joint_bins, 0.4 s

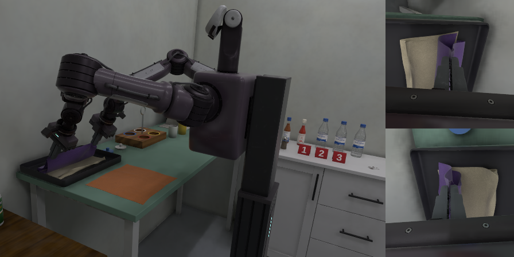R joints 113 -3 -125 79 -54 -1 83, 616 38 84, 50 0 -87, -87 -1 -50, 2. L joints 111 49 -122 99 -52 -12 49, 614 251 85, 50 0 -86, 86 1 50, 2. Torso joints 712. Base. Camera -256 950 489, 39 -88 -25, -90 -43 8

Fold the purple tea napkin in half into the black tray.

124 130 128 142 128 116 138 12 122 136 127 141 132 116 130 0 128 128 128 128
